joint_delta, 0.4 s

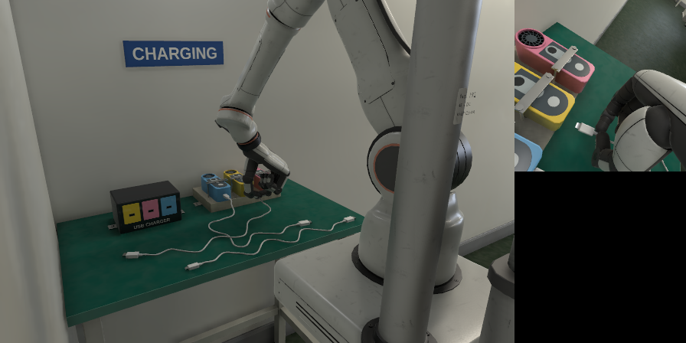R joints -9 25 115 -57 54 118, 589 -22 43, 13 15 -98, 1 -99 -15, 0, tips 20 57 154, 27 74 156, 9 63 92, -14 60 82, -31 58 74. Torso joints 472. Base. Camera -277 476 460, 82 -47 -31, -50 -87 -1

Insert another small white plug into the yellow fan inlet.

R509520455546543461500t505505499i500497499m500500503r500500503l501500502 B500500500
